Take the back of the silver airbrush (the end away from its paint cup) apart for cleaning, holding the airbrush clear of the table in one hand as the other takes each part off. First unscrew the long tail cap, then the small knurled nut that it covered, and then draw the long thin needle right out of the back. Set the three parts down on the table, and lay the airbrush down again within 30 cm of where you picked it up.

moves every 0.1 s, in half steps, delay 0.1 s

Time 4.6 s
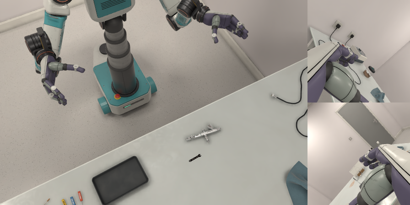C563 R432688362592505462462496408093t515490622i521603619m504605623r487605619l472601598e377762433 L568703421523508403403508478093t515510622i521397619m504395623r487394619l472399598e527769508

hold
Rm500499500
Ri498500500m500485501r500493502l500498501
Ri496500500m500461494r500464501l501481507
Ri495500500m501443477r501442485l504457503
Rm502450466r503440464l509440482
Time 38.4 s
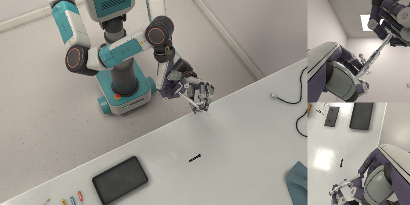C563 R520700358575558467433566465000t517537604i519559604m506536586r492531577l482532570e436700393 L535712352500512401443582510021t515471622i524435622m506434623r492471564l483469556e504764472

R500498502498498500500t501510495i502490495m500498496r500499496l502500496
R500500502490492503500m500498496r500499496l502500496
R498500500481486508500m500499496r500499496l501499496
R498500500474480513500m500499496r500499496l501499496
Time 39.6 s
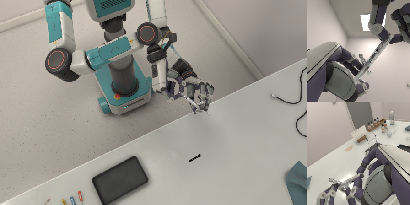C563 R520700357575558467459501409000t517537604i521558604m507531572r492529565l483531557e418700389 L535712351500512401443582510021t515471622i524435622m506434623r492471564l483469556e504763472

R498498500438452526500
R498498500438452526500
R500496500438452526500e437486500
R500496500438452526500
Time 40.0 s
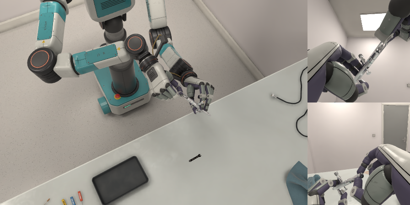C563 R520700357575558467499452413000t517537604i521558604m507532571r492528564l483531557e403699388 L535712352500512401443582510021t515471622i523435622m505434623r492471564l483469556e504763472

R500496500438452526500
R500496498438452526500
R502494500438452526500
R502496502438452526500
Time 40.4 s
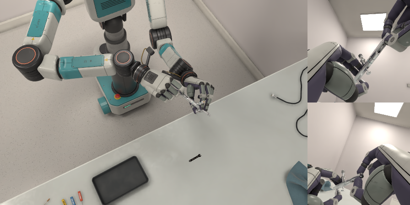C563 R520699356575557466538421451000t518537604i521557604m507532571r492528564l483531557e392695388 L535712352500512401443582510021t514471622i523435622m505434623r492471564l483469556e504763472

R502496502440450527500
R502496502440450529500
R502496502438452528500
R501498504438452526500e523488497
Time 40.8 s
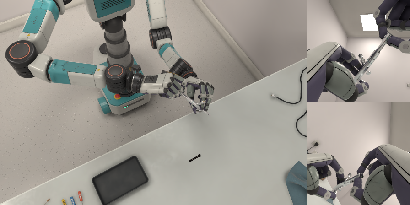C563 R520699356575557466565426517000t518537604i521557604m507532571r492528564l483531557e391689388 L535712352500512401443582510021t514471622i523435622m505434623r492471564l483469556e504763472

R501498504440452527500
R501498504440452529500t503511494i500491494m500501499r499501498
R501496504440452529500
R501498504440452529500
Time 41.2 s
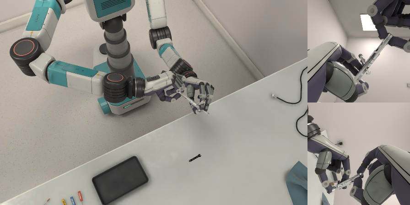C563 R520698357575557466563455564000t518537604i520558604m507532570r492528564l483531557e397686388 L535712352500512401443582510021t514471622i523435622m505434623r492471564l483469556e504763472

R501498506438452528500
R501498506438452528500
R501500506440452529500
R499500504440452529500
